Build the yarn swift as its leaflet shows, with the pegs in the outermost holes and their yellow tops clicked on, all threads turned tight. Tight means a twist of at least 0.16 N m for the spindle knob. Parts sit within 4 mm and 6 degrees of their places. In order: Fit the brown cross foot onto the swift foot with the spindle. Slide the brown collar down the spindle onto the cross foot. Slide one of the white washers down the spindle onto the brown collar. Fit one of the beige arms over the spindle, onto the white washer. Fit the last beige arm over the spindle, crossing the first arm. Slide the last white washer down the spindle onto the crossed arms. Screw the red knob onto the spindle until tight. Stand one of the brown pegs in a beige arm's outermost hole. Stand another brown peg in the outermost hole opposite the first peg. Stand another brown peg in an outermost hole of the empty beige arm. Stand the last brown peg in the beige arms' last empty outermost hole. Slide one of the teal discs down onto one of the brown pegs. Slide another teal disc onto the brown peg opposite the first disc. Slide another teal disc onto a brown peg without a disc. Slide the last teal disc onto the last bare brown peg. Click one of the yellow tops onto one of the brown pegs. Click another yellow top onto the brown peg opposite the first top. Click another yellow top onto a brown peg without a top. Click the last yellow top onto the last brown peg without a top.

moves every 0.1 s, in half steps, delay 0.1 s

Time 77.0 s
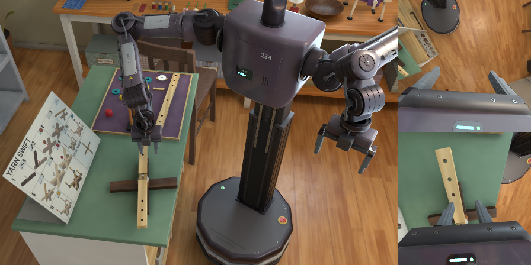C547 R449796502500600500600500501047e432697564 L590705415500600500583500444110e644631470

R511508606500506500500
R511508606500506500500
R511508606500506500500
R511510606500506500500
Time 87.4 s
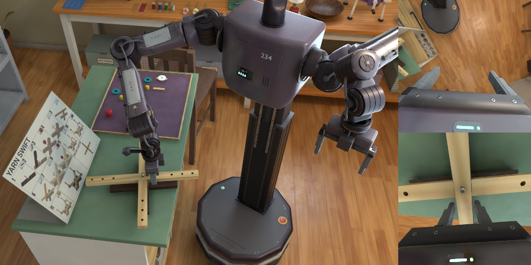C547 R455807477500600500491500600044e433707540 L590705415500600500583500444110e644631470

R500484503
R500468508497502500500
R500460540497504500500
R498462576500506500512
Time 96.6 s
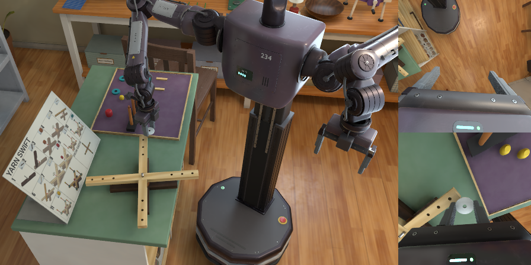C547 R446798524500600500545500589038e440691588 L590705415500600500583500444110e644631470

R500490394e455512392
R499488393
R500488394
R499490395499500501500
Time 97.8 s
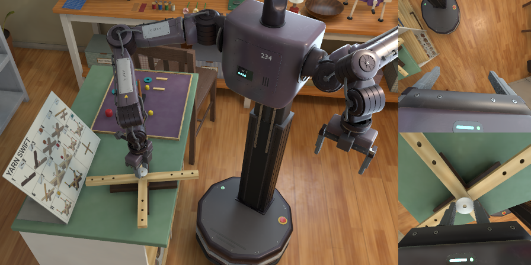C547 R445797475500600500545501589038e431696541 L590706415500600500583500444110e644631470

hold
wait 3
R500498503
hold
hold
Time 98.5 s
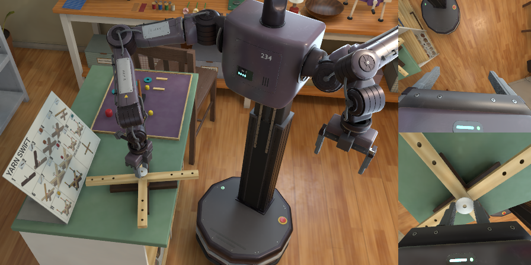C547 R444797476500600500545500589038e431696541 L590705415500600500583500444110e644631470

hold
R501502501
R503506503
R501514504
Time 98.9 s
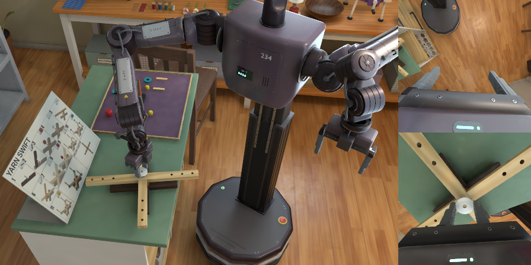C547 R445798476500600500545501589038e431696541 L590705415500600500583500444110e644631470

R500520503
R501512501
R501502501
hold
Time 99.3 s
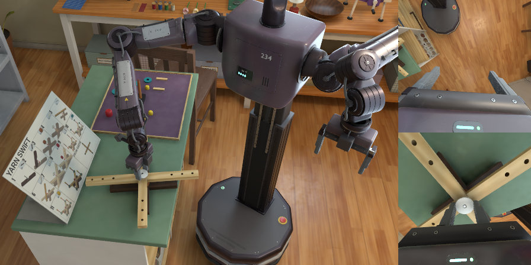C547 R444801476500600500545501589038e431698541 L590705415500600500583500444110e644631470

hold
R501504501
R501512501
R500514503
R500510503500500500516
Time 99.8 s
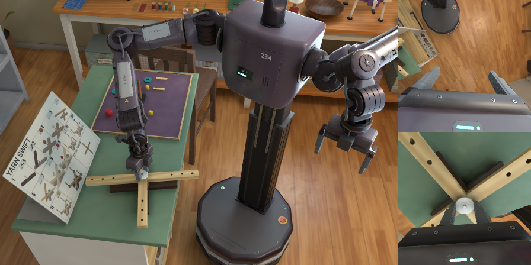C547 R444803476500600500545500589038e431699540 L590705415500600500583500444110e644631470

R501504501
hold
hold
hold
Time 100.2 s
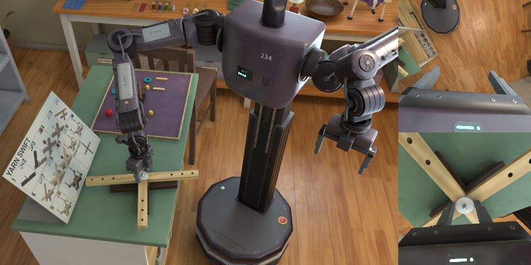C547 R445804476500600500545500589054e431699540 L590705415500600500583500444110e644631470

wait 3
R501494501
R500484506500498500500
R489464526500492500500
R475448551500484500496
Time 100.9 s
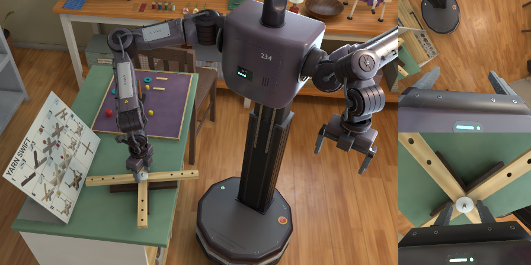C547 R444801477500600500543500590054e431697543 L590706415500600500583500444110e644631470

R463466575500474500500
R454494590501468499500
R452506595501466499500
R452508592500466500500
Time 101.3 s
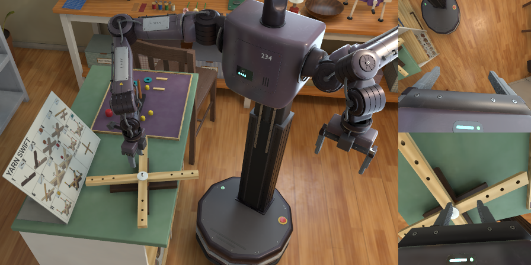C547 R435796494500600500524500597054e431693562 L590705415500600500583500444110e644631470

R453510594500466500496
R453510594500468500500
R453508594499468501500
R453508594500466500500
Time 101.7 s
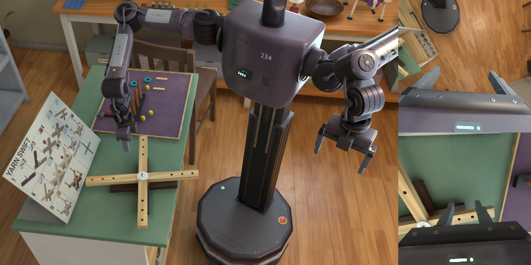C547 R425798514500600500499500600046e436691580 L590705415500600500583500444110e644631470

R453508594500466500500
R453510594500466500500
R453508594501466501500
R453508594501466501500
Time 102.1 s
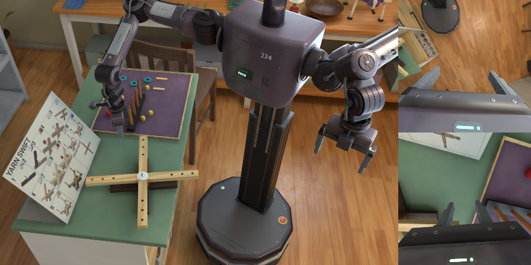C547 R414800536501600500473500596046e442689592 L590705415500600500583500444110e644631470

R453508594499466501500
R454508592499466501500
R454508590500468500500e514500520 Le497498497
R457508584500470500500
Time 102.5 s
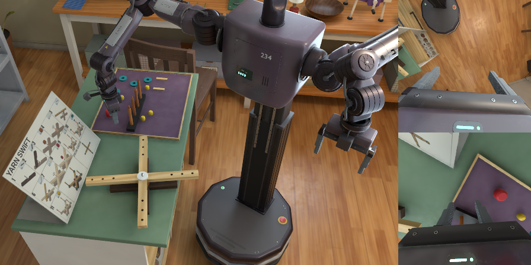C547 R404803557500600500449500586046e447688598 L590705415500600500583500444110e644631469

R463506573500472500500
R472508563501478501500
R481512543501484501500
R488514527500490500500
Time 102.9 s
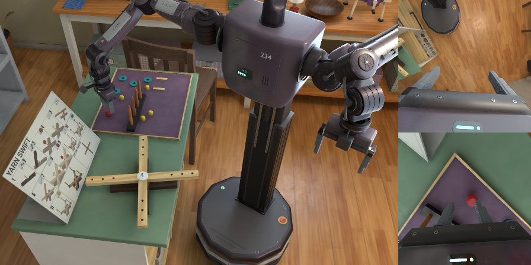C547 R396805572500600500434500575046e447688598 L590705415500600500583500444110e644630469

R494508511
R501502504
hold
hold
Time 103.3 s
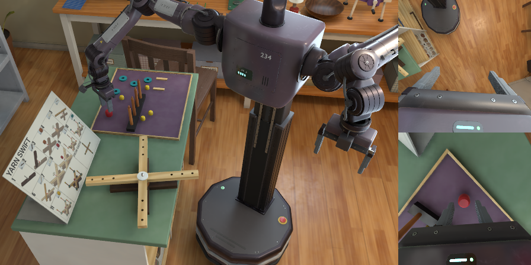C547 R394807574501600500431501573046e446688597 L590705415500600500583500444110e644630469

hold
hold
hold
R504496499
hold
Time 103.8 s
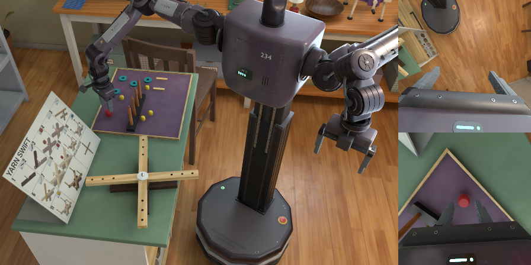C547 R395807574500600500431500573046e446688597 L590705415500600500583500444110e644630469

hold
hold
R503510500
R503520500
R503528500
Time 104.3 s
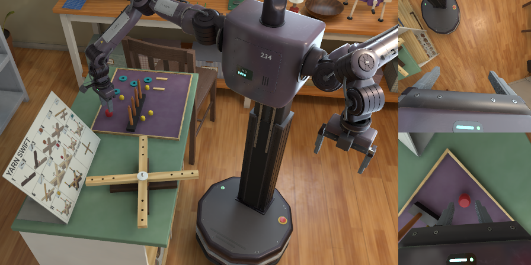C547 R395808574500600500431500573046e445688596 L590705415500600500583500444110e644630469

R503532500
R503530503
R501524501
R503512500499498501500
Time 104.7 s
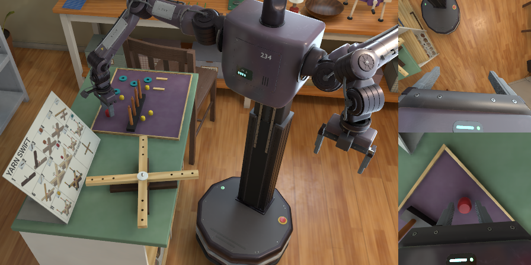C547 R395815574501600500432500573046e442690592 L590705415500600500583500444110e644630469

R503502500
hold
R504498501501500501460
R501496501501500501460
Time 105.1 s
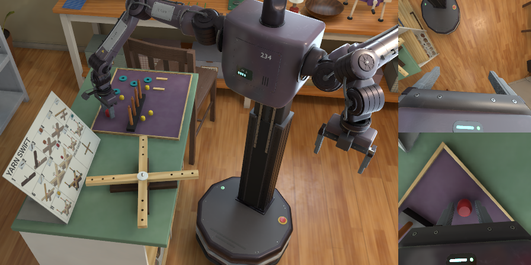C547 R395817574500600500431500572046e442690592 L590705415500600500583500444110e644631469

R500496500500500500460
R503498500
R503498500500500500460
R503498500500500500469
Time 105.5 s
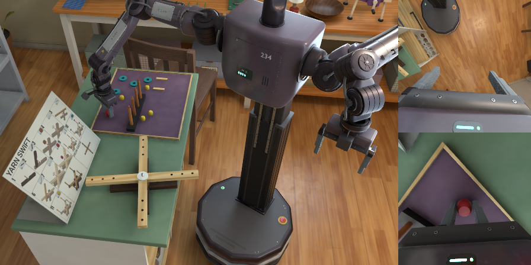C547 R395817574500600500431500572031e442690592 L590705415500600500583500444110e644630469

hold
hold
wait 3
R501490501
R504478499
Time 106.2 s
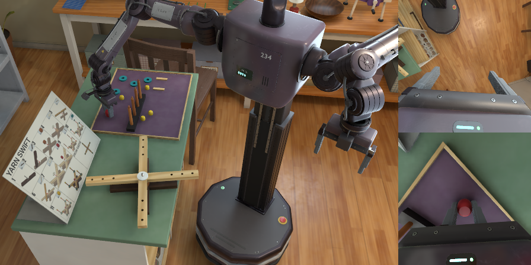C547 R395816574500600500431500572030e442690592 L590705415500600500583500444110e644630469

R515454476500492500500
R529436450500480500500
R540442430500472500500
R549460416500468500500
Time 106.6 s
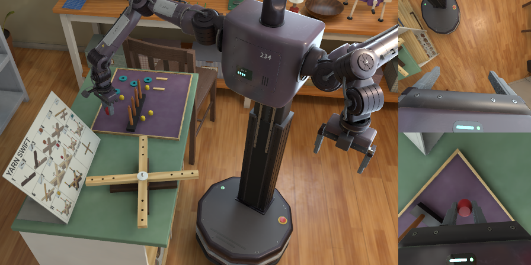C547 R399806567500600500424500565030e447687598 L590705415500600500583500444110e644630469

R550474409501464499500
R550482406501464499500
R551486407500464500500
R553486409500464500500
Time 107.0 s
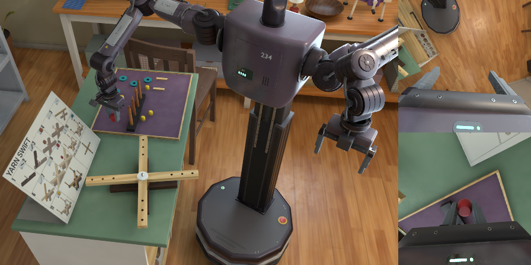C547 R409801546500600500409500542030e444688594 L590705415500600500583500444110e644630469

R553486409499464499500
R551488407499464499500
R551488407500466500500
R551486407500466500500e468508435
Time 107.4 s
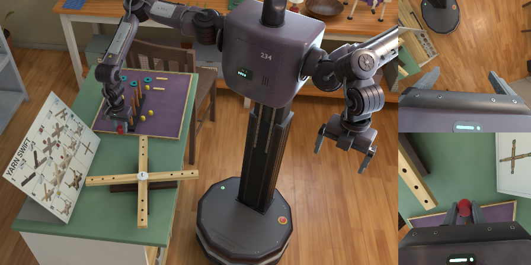C547 R420798525500600500401500515030e438691584 L590705415500600500583500444110e644630470

R551486407500464500500e469502425
R548486408499464501500e474504421
R551488410500464500500e479512418
R551488410500464500500e483512411
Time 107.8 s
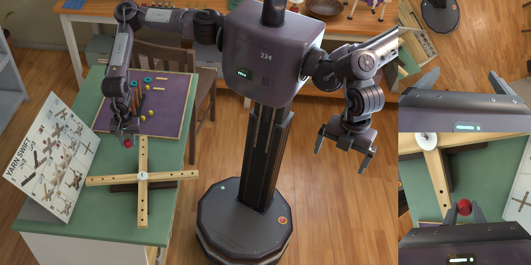C547 R430796504500600500401500488030e432692567 L590706415500600500583500444110e644630470

R550488412500466500500e488506410
R547488415500468500500e493504412
R540492427500472500500e499502421
R532498442499476499500
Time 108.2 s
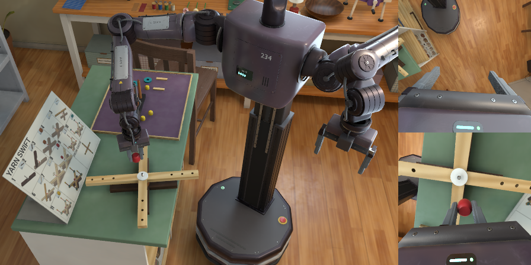C547 R440793484500600500407500463030e430693548 L590705415500600500583500444110e644630470

R524506459499482499500
R515512476499490501500
R507510490499496501500
hold
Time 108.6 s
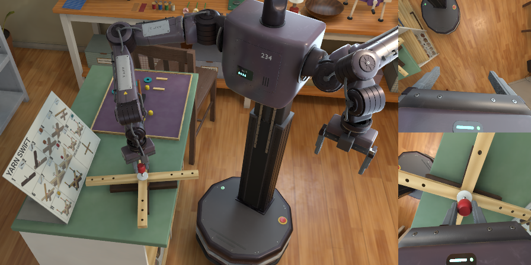C547 R445795476500600500412500452030e431695541 L590706415500600500583500444110e644631470

hold
hold
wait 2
R500498503
hold
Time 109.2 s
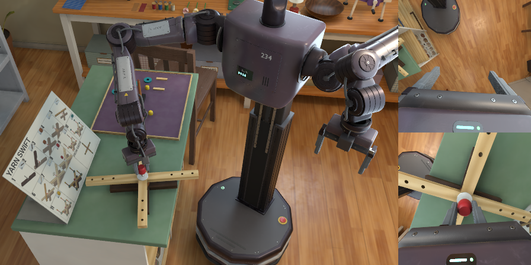C547 R445796476500600500412500452030e431695541 L590705415500600500583500444110e644630470

hold
R501502501
R500506500
R500514500
R501520501
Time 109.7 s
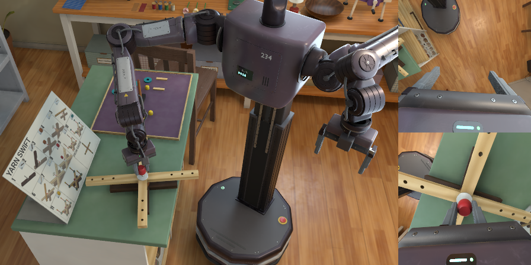C547 R444797476500600500412500452030e431695541 L590705415500600500583500444110e644630470

R501516501
R500510503500506500500
R500504503500546500500
R500506503500588500500
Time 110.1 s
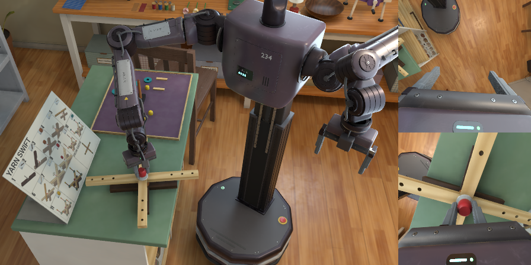C547 R445800476500600500406500466030e431697540 L590705415500600500583500444110e644630470

R500506503500606500500
R500506503500610500500
R500506503500610500500
R501506501500610500500e501510501
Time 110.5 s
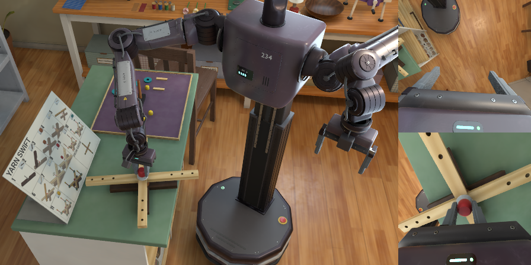C547 R444800476500600500411500545030e432701542 L590705415500600500583500444110e644630470

R501506501500610500500
R501506501500610500500
R501506501500610500500
R501506501500610500500
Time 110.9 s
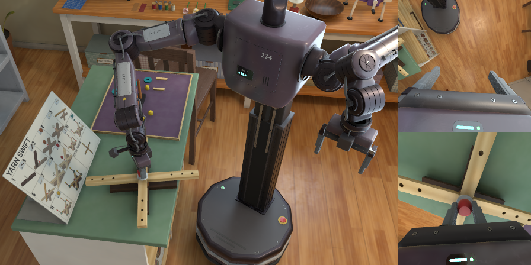C547 R444800476500600500474500597030e432703543 L590705415500600500583500444110e644630470

R503506500500610500500
R503506500500610500500
R503506500500610500500e503512500
R503506500500610500500
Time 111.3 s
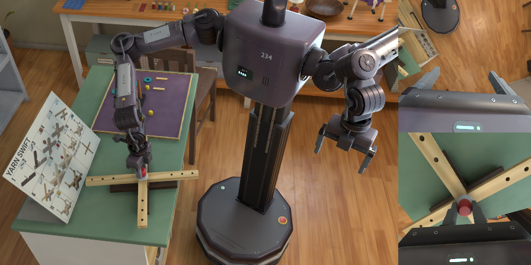C547 R444800476500600500554500584030e432706544 L590705415500600500583500444110e644630470

R503506500500610500500
R501506499500610500500
R501506499500610500500e503508497
R501506499500610500500e500496494
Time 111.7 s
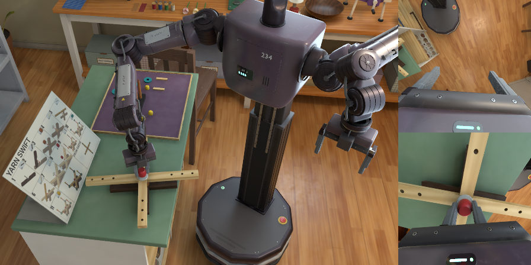C547 R444800476500600500596500526030e433709545 L590705415500600500583500444110e644630470

R501506499500610500500
R501506499500610500500e501506499
R501506499499610501500e499496496
R499506499499610501500
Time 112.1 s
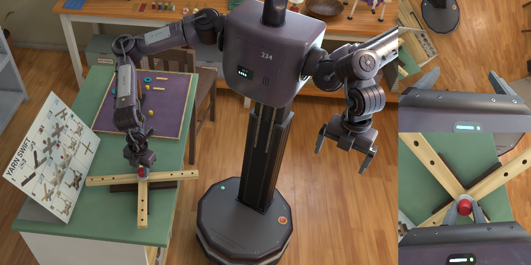C547 R445800476500600500578500438030e433708544 L590706415500600500583500444110e644630469

R499506499500610500500
R499506499500602500500
R499506501499564501500
R499506501499524501500
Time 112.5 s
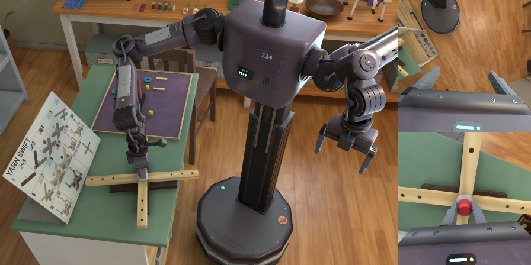C547 R445800476500600500524500403030e433710545 L590705415500600500583500444110e644630469

hold
hold
R499506501500500500510
hold
hold
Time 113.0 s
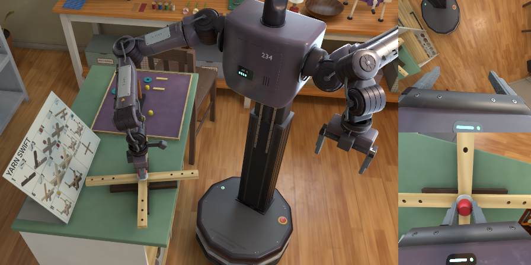C547 R445800476500600500519500402031e434710545 L590705415500600500583500444110e644630470

hold
R501498501500492500500
R503496503500454500500
R503496503499412501500
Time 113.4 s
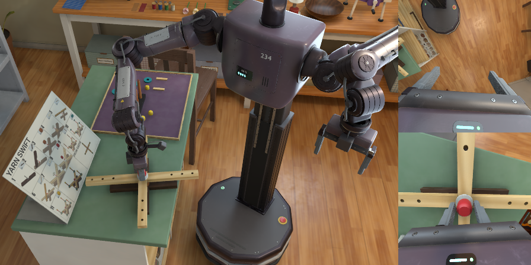C547 R444801476500600501527501404040e434710545 L590705415500600500583500444110e644631470

R501498501499394501500
R500498500500392500500
R500498500500392500500
R501498501500392500500
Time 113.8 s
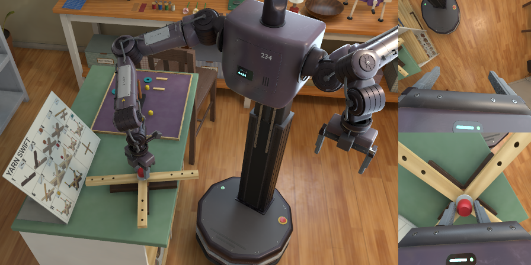C547 R445800476500600500588500452040e433708545 L590705415500600500583500444110e644631470

R500496503500392500500
R500496503500392500500e497484492
R503498503500392500500
R501498501500392500500
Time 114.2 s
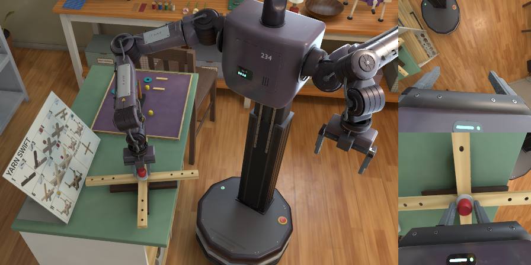C547 R445800476500600500597500523040e432706544 L590705415500600500583500444110e644630470

R501498501500392500500
R501498501500392500500
R501498501500390500500e497484489
R501500501500390500500
